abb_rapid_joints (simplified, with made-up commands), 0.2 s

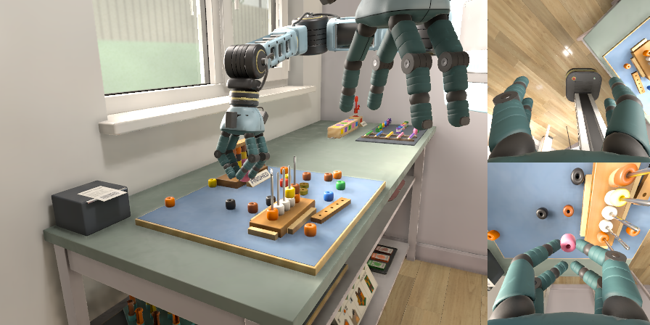R joints 94 45 -104 94 -89 70 94, 530 -188 120, 11 10 -99, -70 71 -1, 17, tips 19 -17 131, 19 16 131, -19 10 128, -19 -9 128. L joints 113 49 -96 106 -72 97 -33, 446 185 289, 0 0 -100, 0 -100 0, 112, tips 19 66 131, 19 -66 131, -19 -66 131, -19 66 131. Torso joints 641. Base. Camera 684 526 337, -21 -94 -26, -97 23 -4
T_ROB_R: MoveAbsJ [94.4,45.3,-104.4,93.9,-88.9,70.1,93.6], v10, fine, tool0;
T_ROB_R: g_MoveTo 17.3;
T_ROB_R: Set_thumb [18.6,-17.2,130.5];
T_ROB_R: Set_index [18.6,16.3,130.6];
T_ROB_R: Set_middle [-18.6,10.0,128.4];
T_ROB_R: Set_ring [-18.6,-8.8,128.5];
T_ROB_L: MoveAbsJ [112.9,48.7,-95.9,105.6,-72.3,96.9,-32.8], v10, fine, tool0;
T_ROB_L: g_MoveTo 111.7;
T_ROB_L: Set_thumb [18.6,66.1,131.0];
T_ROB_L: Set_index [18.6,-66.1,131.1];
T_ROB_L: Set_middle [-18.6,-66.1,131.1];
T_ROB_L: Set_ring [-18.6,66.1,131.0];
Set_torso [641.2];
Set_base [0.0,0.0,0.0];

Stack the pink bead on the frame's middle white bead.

T_ROB_R: MoveAbsJ [98.4,48.6,-103.0,106.4,-88.4,74.3,102.4], v300, fine, tool0;
T_ROB_R: g_MoveTo 2.4;
T_ROB_R: Set_thumb [18.6,-11.7,128.9];
T_ROB_R: Set_index [18.6,7.6,127.7];
T_ROB_R: Set_middle [-18.6,9.7,128.2];
T_ROB_R: Set_ring [-18.6,-8.5,128.4];
T_ROB_L: MoveAbsJ [113.0,48.7,-95.9,105.6,-72.4,96.9,-32.8], v10, fine, tool0;
